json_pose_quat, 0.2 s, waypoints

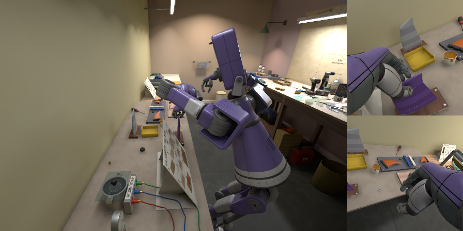R 439 -331 347, -1 20 -98, 100 0 -1, 29, tips 15 25 125, 24 69 126, 7 69 125, -10 41 66. L 481 -32 200, 22 -18 -96, -73 -68 -4, 18, tips 15 -29 124, 24 -62 125, 6 -63 125, -10 -42 58. Base. Camera -196 783 698, 60 -68 -42, -75 -67 1
{"right": {"position": [0.439, -0.331, 0.347], "rotation": [0.074, -0.702, -0.705, -0.068], "gripper": 0.029, "thumb": [0.015, 0.025, 0.125], "index": [0.024, 0.069, 0.126], "middle": [0.007, 0.069, 0.125], "ring": [-0.010, 0.041, 0.066]}, "left": {"position": [0.481, -0.032, 0.200], "rotation": [0.039, 0.907, -0.396, 0.139], "gripper": 0.018, "thumb": [0.015, -0.029, 0.124], "index": [0.024, -0.062, 0.125], "middle": [0.006, -0.063, 0.125], "ring": [-0.010, -0.042, 0.058]}, "base": [0.000, 0.000, 0.000]}

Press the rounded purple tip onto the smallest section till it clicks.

{"right": {"thumb": [0.015, 0.024, 0.125]}, "left": {"gripper": 0.032, "thumb": [0.015, -0.023, 0.124], "index": [0.024, -0.070, 0.125], "middle": [0.006, -0.070, 0.125], "ring": [-0.010, -0.041, 0.063]}}
